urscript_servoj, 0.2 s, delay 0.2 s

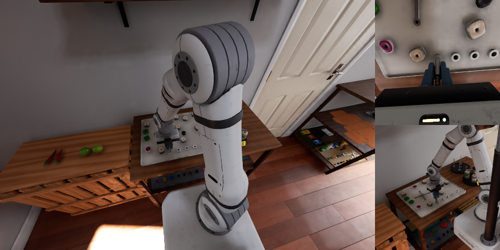R joints -25 14 134 0 32 24, 390 151 927, 0 0 -100, 0 -100 0, 13. Torso joints 497. Base. Camera 1 133 1527, 65 -14 -74, -22 -98 0
servoj([-0.4283, 0.2514, 2.3363, 0.0022, 0.5547, 0.4227])
rq_move(224)
set_torso([0.497])
set_base([0.000, 0.000, 0.0000])

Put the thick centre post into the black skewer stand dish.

servoj([-0.4213, 0.1935, 2.3175, 0.0020, 0.6310, 0.4160])
rq_move(254)
